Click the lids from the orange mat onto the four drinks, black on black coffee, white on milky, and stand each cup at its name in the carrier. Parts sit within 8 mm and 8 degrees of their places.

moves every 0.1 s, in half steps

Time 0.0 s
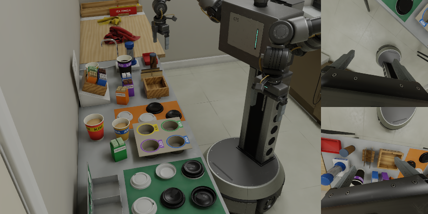C535 R494683663500600500554500416110e510584716 L588672481500600500446500584110e648585485

hold
hold
R499500502498502499500
R498498506498504499500
R496496511496508499500
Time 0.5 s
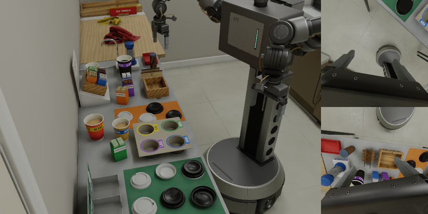C535 R494682664500600499552499415110e510584717 L588672481500600500446500584110e648585485

R494496515494510498500
R493498517491512496500e516514536
R493498519489514496500e518516541
R493498519487518495500e520524547
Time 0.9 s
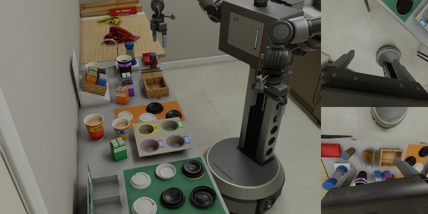C535 R492682667502600492544492411110e513587724 L588672481500600500446500584110e648585485

R495500519485520494500e522534554
R495502519482520491500e523542556
R495504517480520490500e522550558
R497508514477520487500e521558557
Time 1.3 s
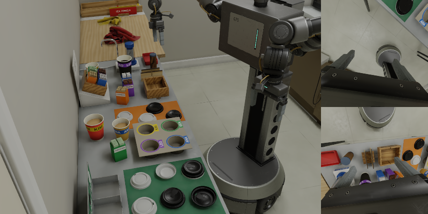C535 R491682671506597478530477407110e518596736 L588672481500600500446500584110e648585485

R499512508475518486500e518568554
R500516500472516483500e515578551
R502520490471514482500
R504522480469512479500
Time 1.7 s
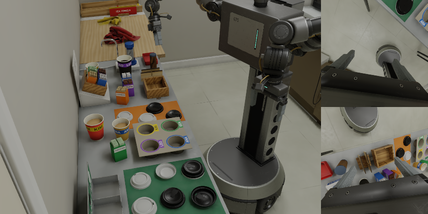C535 R491686670514590458516456411110e521611746 L588672481500600500446500584110e648585485

R506524468468508479500e496598526
R507522454466504476500e486604514
R509520439465500475500e477612498
R511516429466496476500e469608486
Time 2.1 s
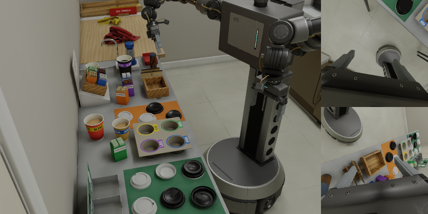C535 R493690660527574438505435424110e519632750 L588672481500600500446500584110e648585485

R514510415466490476500e458602471
R517506406468484477500e452594453
R518498393469478479500e440586434
R520496388473474481500e433574418
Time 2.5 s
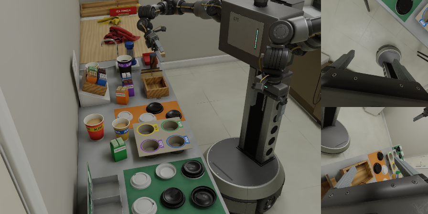C535 R496691641546553429501419441110e509651741 L588672481500600500446500584110e648585485

R522496378474470485500e428558403
R525496375478468491500e425542389
R529496372481464499500e425528372
R532498373486460508500e428504360
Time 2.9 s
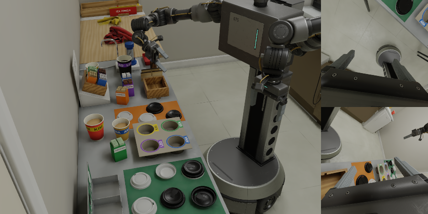C535 R501690615565540435510411455110e494661718 L588672481500600500446500584110e648585485

R535498376488460515500e434482356
R535498383492460520500e444466352
R535498393497460525500e454446349
R531500405499460530500e466428351
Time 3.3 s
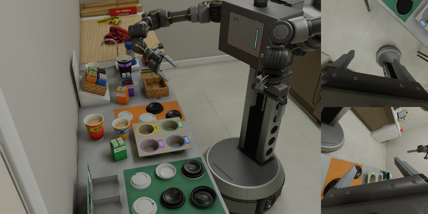C535 R508690592575548454534413465110e482655688 L588672481500600500446500584110e648585485

R523504414501462537500e482416360
R511510423500464545500e491412368
R498514435500464549500e507408376
R485514445500464554500e520412383
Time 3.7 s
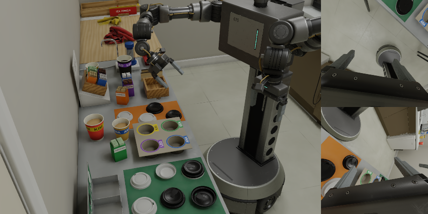C535 R509692577566570473567429479110e480637661 L588672481500600500446500584110e648585485

R473510453500464554500e529412393
R464504460501466552500e537412405
R457496468504468551500
R453488473505472549500
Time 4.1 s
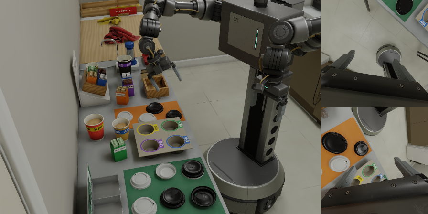C535 R502693569542590487590458497110e487620641 L588672481500600500446500584110e648585485

R451480477506474545500
R452474481505476543500
R455472484506480539500
R459472488506482534500
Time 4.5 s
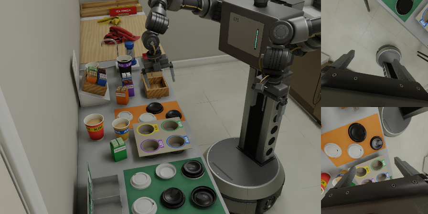C535 R492688566516599496598485511110e495608629 L588672481500600500446500584110e648585485

R465472491506486528500e538458468
R471474493504488523500e532464474
R479478494502492516500e524474482
R484486496502494511500
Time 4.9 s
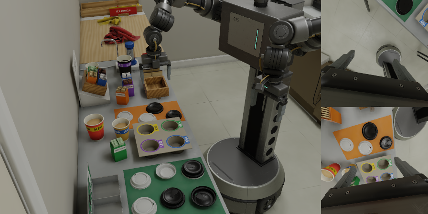C535 R487683564502600499598498518110e502601624 L588672481500600500446500584110e648585485

hold
hold
hold
R511514504500500500472
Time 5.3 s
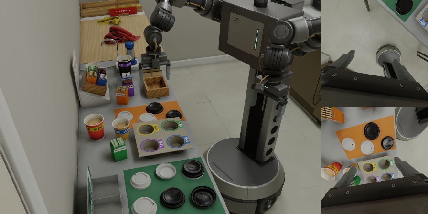C535 R486683564500600500598500519110e503600623 L588672481500600500446500584110e648585485

R523534507501500503500
R538560513
R550580515499500504500
R559600519499500504500
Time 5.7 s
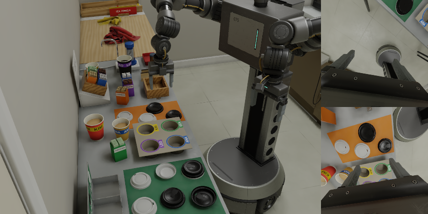C535 R494696566498600500598502519082e499606625 L588672481500600500446500584110e648585485

R564610518499500504500e478562496
R559608519499500504500e485562490
R548594514e493554484
R534576511499500502500e494550489
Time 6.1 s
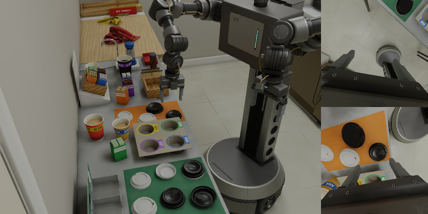C535 R505716570495600499598505519082e496618623 L588672481500600500446500584110e648585485

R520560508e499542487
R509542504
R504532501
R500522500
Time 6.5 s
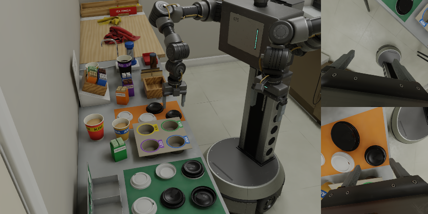C535 R507725570495600499598505519082e495625622 L588672481500600500446500584110e648585485

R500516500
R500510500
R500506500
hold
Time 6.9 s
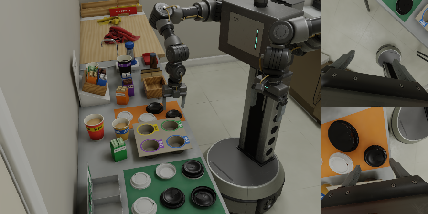C535 R507727570495600499598505519082e495627621 L588672481500600500446500584110e648585485

hold
hold
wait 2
R501512509500498500500
R502526516
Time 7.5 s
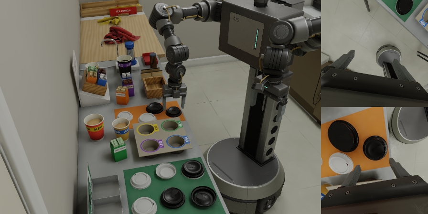C535 R507728571495600499598505519082e495627621 L588672481500600500446500584110e648585485

R501542520500496500500
R500550517
R499544513
R502530505
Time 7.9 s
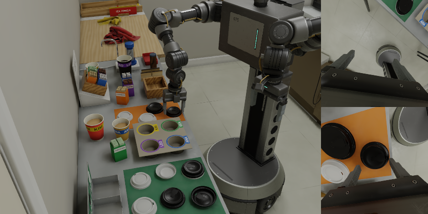C535 R507737574495600499598505521082e494634623 L588672481500600500446500584110e648585485

R514514503
R524506505499500502500
R518498503498500510500
R508496501496500516500
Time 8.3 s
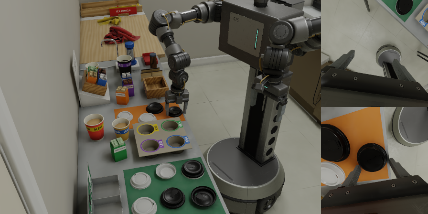C535 R511738575493600499598508521082e494635621 L588672481500600500446500584110e648585485

R502498501497500514500
hold
R500502500
hold
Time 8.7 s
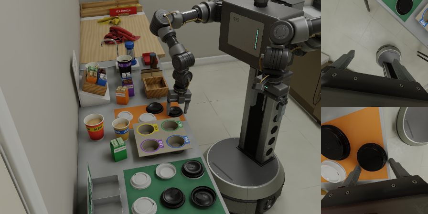C535 R511738575486599497597514521082e495635620 L588672481500600500446500584110e648585485

R500502500500500500497
hold
hold
R499500502500500500497
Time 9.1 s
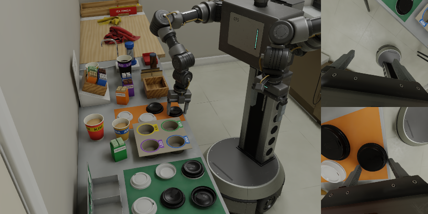C535 R511738575486599497597514521079e495635620 L588672481500600500446500584110e648585485

hold
R500502500500500500497
hold
R502502501501500498497
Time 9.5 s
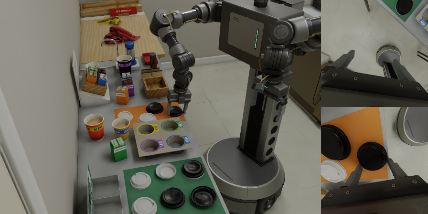C535 R511738575486599497597515521074e495635620 L588672481500600500446500584110e648585485

hold
hold
R499500502501500498497
R499496502e499490502
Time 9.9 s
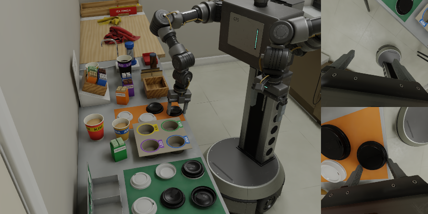C535 R511738575486599498597514521072e495635620 L588672481500600500446500584110e648585485

R500492500
R500484500
R502478501
R500470500
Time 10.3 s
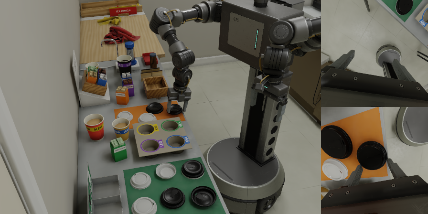C535 R511735575487599498597513521072e495632620 L588672481500600500446500584110e648585485

R500468500
R500470500
R499478502
hold
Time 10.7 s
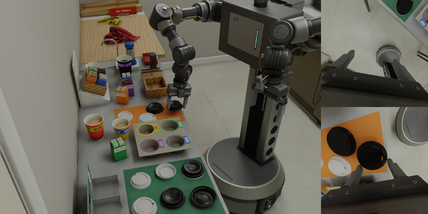C535 R511729575487599498597513521072e495628621 L588672481500600500446500584110e648585485

R500496500
hold
hold
R502498501501500492517
R506494502502500484500
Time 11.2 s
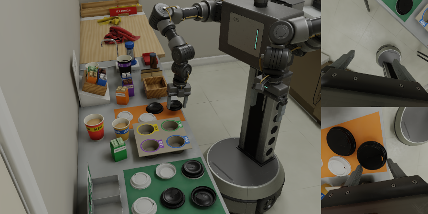C535 R511729575490599498597510521074e495627622 L588672481500600500446500584110e648585485

R506494502504500480500
R504494501504500484500
R502496501502500490500
hold
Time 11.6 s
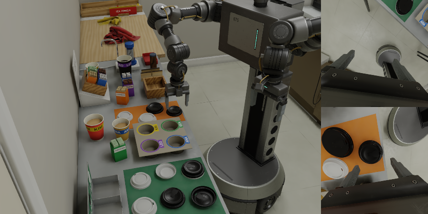C535 R512728575500600500598500521089e493628624 L588672481500600500446500584110e648585485

hold
hold
R500500500
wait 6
R495506507501504503497
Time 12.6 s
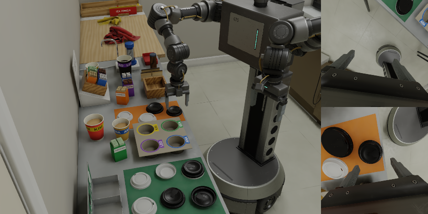C535 R512728575500600500598500521089e493628625 L588672481500600500446500584110e648585485

R490514513500508504500
R487524523500512506500
R484528526498516506497e490514513
R488536521498512506500
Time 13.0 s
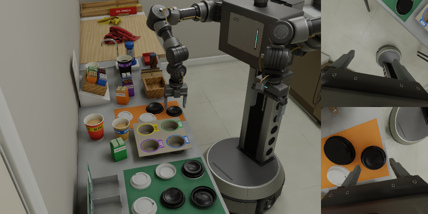C535 R509732579496600500599504512083e492630626 L588672481500600500446500584110e648585485

R494538510499506504500
R499532504
R500520500
R506508500
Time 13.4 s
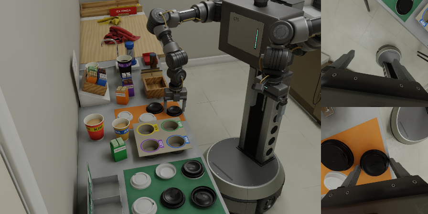C535 R509738580495600500599505511083e491635626 L588672481500600500446500584110e648585484

R511502500
R511498500499500508500
R504496500498500516500
R500498500499500514500
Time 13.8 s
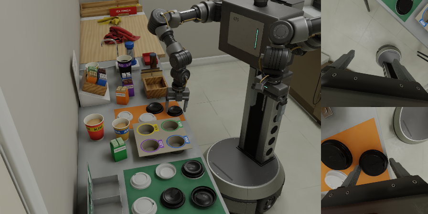C535 R510738580488599499599512510083e493635624 L588672481500600500446500584110e648585484

R500502500
hold
hold
R499500502500500500497
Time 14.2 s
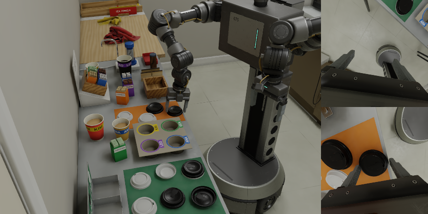C535 R510738580487599499599514510083e493635623 L588672481500600500446500584110e648585484

hold
hold
hold
R498500499500500500497
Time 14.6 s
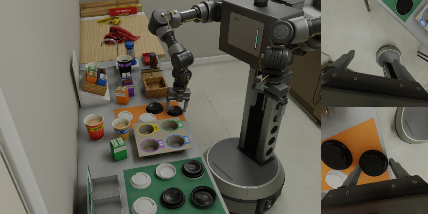C535 R511738580487599499599513511079e493635623 L588672481500600500446500584110e648585484

hold
R496500500500500500497
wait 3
R496498500
R496496500
R496490500
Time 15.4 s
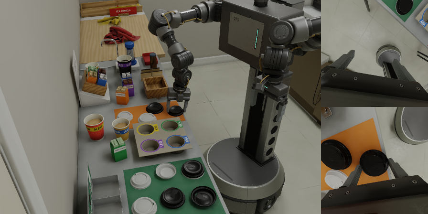C535 R511738580487599499599513511078e493635623 L588672481500600500446500584110e648585484

R496484500
R498480499
R500474500
R502470501
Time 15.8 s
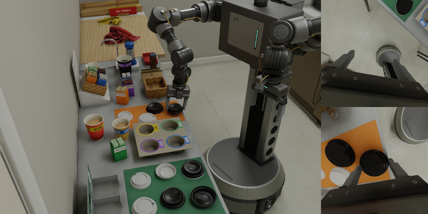C535 R510735580487599499599513511077e493632624 L588672481500600500446500584110e648585484

R500468500
R500472500
hold
R500494500
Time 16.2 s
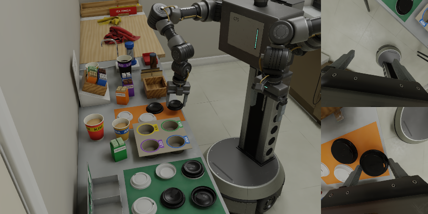C535 R510729580487599499599513511077e493628625 L588672481500600500446500584110e648585484

hold
hold
R494488510500498500500e496486511
R486476525500496500500e491472524
R476458540500492500500
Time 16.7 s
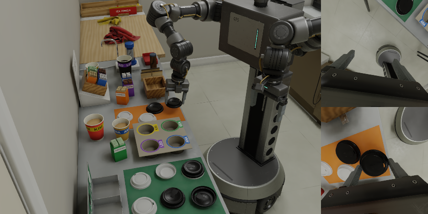C535 R508726583487599498598514513077e492625627 L588672481500600500446500584110e648585485

R469446552500488500500
R459434568500484500500
R453426576500482500500
R452424580500482500500
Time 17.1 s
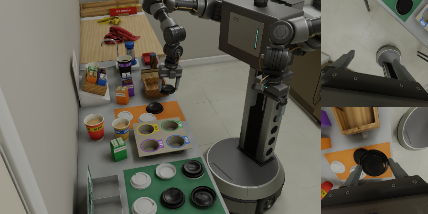C535 R500712596487599496596514524077e487615644 L588672481500600500446500584110e648585484

R451428582500480500500e490442614
R448432585502480501500
R447434587503480499500
R446436588501480498500
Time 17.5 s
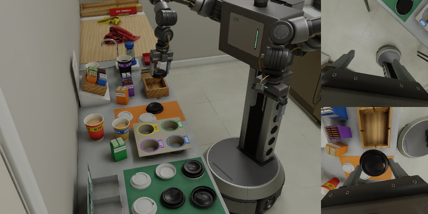C535 R490698613487599495592514537077e486605668 L588672481500600500446500584110e648585485

R446442588500480500500
R452452580500482500500e516484601
R460462568502484501500e517486582
R471474547502488501500
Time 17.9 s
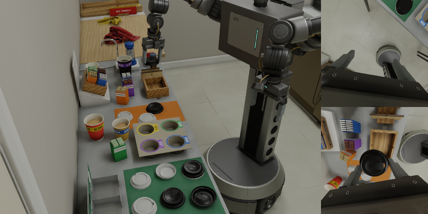C535 R481689629488599493587514548077e489601690 L588672481500600500446500584110e648585485

R482484529
R490492513500498500500
hold
hold
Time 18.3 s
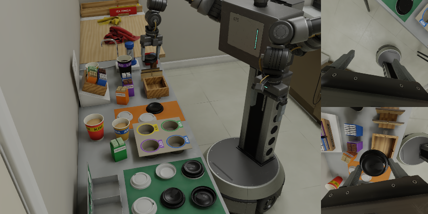C535 R479688632488599493586514550077e490601695 L588672481500600500446500584110e648585485

hold
R500500500 B503500499
B511500497
B522500493
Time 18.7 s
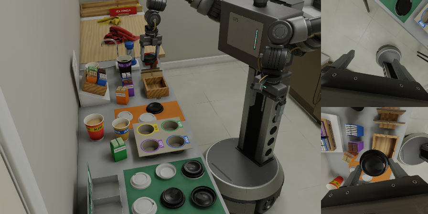C535 R477687631488599493586514549077e488601694 L585672480499600500447500585110e646585483

B534500489
B544499487
B553499484
B559499483
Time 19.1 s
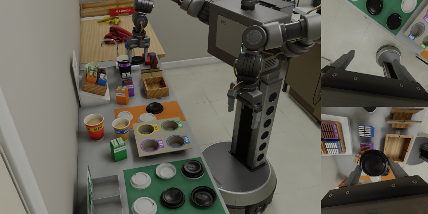C535 R459688627488599494588514545077e476601690 L561672471500600500451500587110e624585473

B563499482
B564499481
B564499482
B562499482
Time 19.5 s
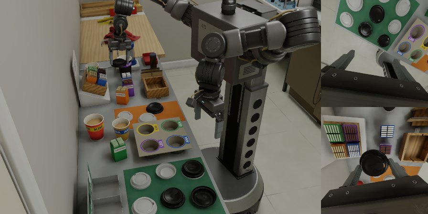C535 R435688622488599494590514540077e455601684 L528672460500600500456500590110e592585459

B557499483
B550499485
B540500489
B530500492
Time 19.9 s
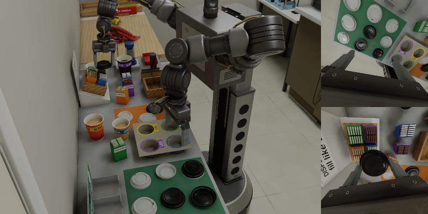C535 R417688618488599495592513537077e439601680 L503673454500600500459500591110e565585449

B518500494
hold
hold
hold
